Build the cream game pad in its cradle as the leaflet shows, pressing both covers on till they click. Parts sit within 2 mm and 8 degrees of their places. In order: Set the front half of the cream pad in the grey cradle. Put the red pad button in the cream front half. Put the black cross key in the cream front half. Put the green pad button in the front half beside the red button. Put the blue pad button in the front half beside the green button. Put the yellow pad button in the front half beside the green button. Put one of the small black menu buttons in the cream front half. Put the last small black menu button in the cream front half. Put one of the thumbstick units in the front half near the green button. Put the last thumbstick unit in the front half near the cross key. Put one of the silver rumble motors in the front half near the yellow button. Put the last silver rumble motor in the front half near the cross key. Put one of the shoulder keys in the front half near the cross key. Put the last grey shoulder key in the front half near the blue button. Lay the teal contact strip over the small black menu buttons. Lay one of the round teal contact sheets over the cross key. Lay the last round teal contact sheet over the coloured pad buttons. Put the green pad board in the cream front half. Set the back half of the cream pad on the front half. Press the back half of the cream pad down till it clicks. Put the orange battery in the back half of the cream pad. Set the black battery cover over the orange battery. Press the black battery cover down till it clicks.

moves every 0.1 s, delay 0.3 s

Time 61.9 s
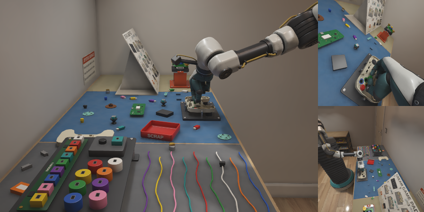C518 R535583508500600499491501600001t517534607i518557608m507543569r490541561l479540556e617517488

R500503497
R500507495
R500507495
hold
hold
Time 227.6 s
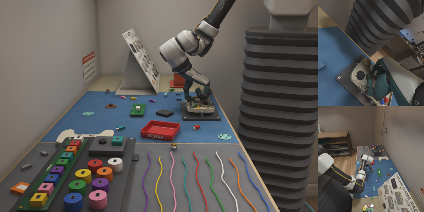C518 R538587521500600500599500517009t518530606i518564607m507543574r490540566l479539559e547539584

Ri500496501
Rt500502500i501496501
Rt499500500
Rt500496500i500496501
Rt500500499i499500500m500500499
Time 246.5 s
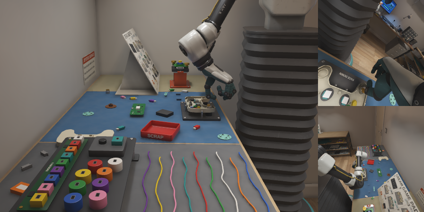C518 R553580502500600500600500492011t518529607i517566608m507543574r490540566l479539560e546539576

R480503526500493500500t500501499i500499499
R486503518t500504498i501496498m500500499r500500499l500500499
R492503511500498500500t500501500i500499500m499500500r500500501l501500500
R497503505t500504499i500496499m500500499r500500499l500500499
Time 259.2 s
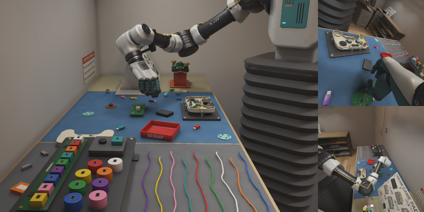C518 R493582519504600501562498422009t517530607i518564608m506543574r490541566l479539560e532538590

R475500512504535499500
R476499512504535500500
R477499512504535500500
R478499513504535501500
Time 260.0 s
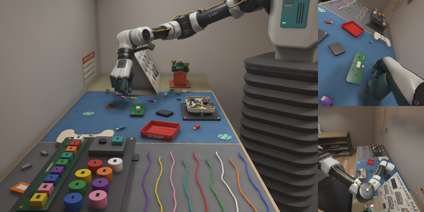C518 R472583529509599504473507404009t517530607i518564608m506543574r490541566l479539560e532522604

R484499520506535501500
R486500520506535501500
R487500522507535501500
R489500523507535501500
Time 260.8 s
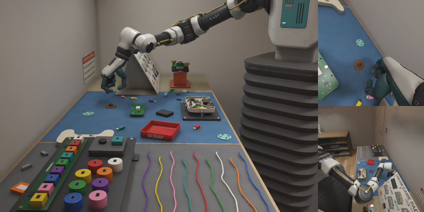C518 R457583545515599509406516471009t517530607i518564608m506543574r490541566l479539560e534529602

R492500528508535502500
R491500530509535501500
R491500531509534501500
R490501534509533501500
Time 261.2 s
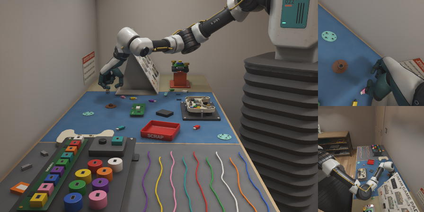C518 R454583554517598511402515512009t517530607i518564608m506543574r490541566l479539560e535539594

R489502536510533502500
R490503535509529502500
R492504529507522502500t500497500i499502500
R496505520504513501500
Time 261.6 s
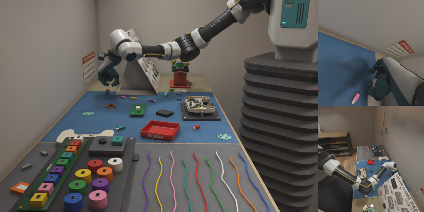C518 R449584568521597513421509561009t517530607i518564608m506543574r490541566l479539560e533544582

R498505512
R501503505
hold
R502499500
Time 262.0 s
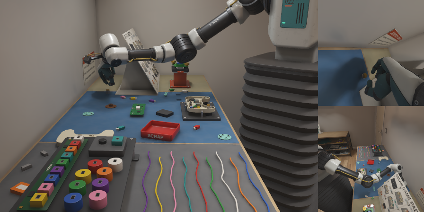C518 R445586580523596515444501583011t517528606i517566608m507543574r490541566l479539560e528543571

hold
hold
hold
hold
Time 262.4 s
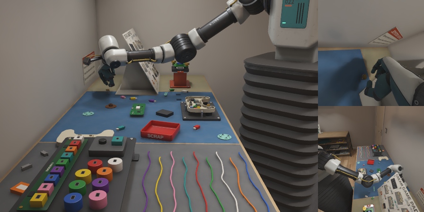C518 R445587581523596515444500583012t517527607i517566608m506543574r490541566l479539560e528543571

hold
R502497500
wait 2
R502498501
hold
R501502500500505500500
R499509498501512501500
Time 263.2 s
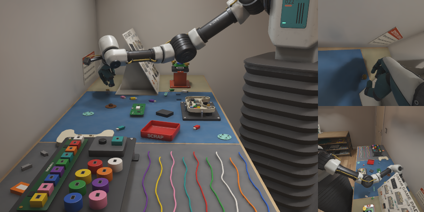C518 R445587581523596515444500583012t517527607i517566608m506543574r490541566l479539560e528543571

R498513495501515501500
R499513496501511500500
R501509498500506500500
R503506500
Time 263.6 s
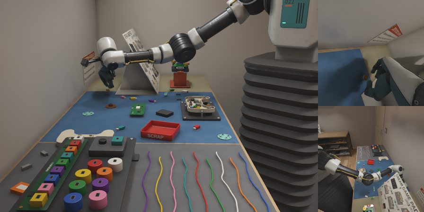C518 R445589581524596514450500587012t517527607i517566608m506543574r490541566l479539560e527542567

R503503500
R503501501
Rt500505500i501494500
R502498500
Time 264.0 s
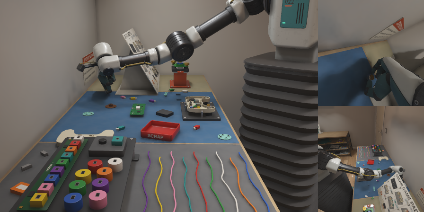C518 R444594580525596511460500592012t517527607i517566608m506543574r490541566l479539560e524539558

Ri501494500
Rt500501500
Rt500500499i500498498m500500499r500500499l500500499
Ri500498498m500500497r500500497l500500498
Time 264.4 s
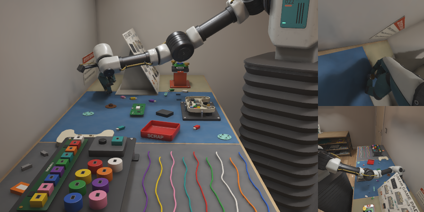C518 R444595580525596511460500592007t517531607i518562608m507543574r490541566l479539560e524539558

Rt500502498i500496498l500500497
Rm500500497r500500497
R502496500t500502499m500500497r500500497l500501498
R502494500
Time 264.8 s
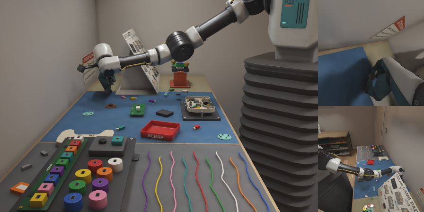C518 R444595580525596511460500592007t517530606i518560608m507543572r490541564l479539558e524539558

R503487499500499500500
R504478498500496500500
R508473492500492500500
R514474484500488500500
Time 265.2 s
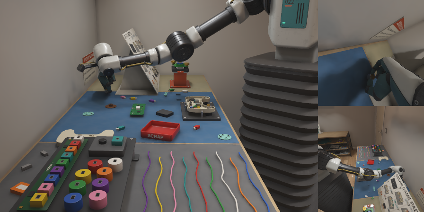C518 R444594580525596511460500591005t518531606i518560608m507543569r490541561l479540556e524539558

R520477477500485500500
R524480472500481500500
R528486464500475500500
R533492459500471499500
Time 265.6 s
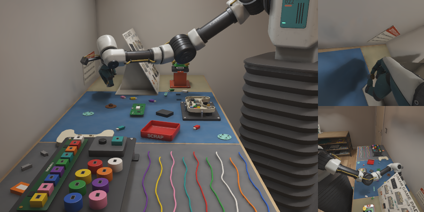C518 R447585576523596514449499586005t518532606i518560608m507543569r490541561l478540556e527543566

R536495455500467499500
R536496455499465499500
R535496456499464500500
R537496457499464500500
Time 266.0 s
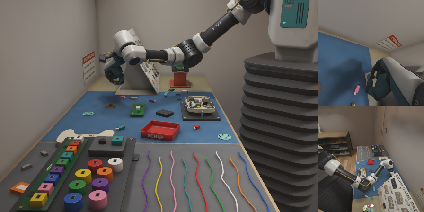C518 R458580562517596522423499564005t518532606i518560608m507543569r490541561l478540556e535549577

R541495461500464500500
R546495465499465499500
R551494473499467499500
R553494481499471499500
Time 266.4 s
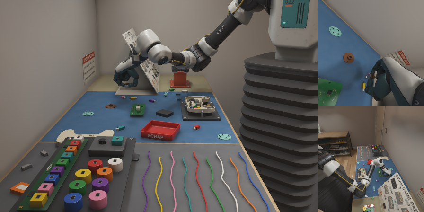C518 R471579546505596527402499522005t518532606i518560608m507543569r490541561l478540556e545555583

R547494490500478500500
R537495495500484500500
R525497497500491499500
R516498498500495499500
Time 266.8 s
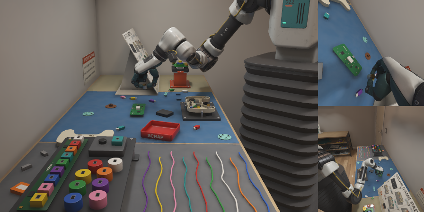C518 R490577537494596527402499481005t518532606i518560608m507543569r490541561l478540556e554557592

R509499498
R506499498
R503499498
hold
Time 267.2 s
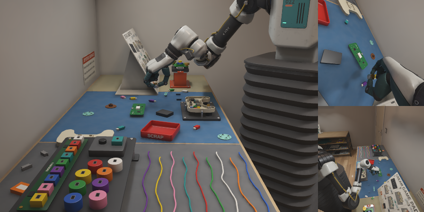C518 R499576536491596526405499469005t518532606i518560608m507543569r490541561l478540556e559555600

hold
hold
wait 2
R500499498
R500499497
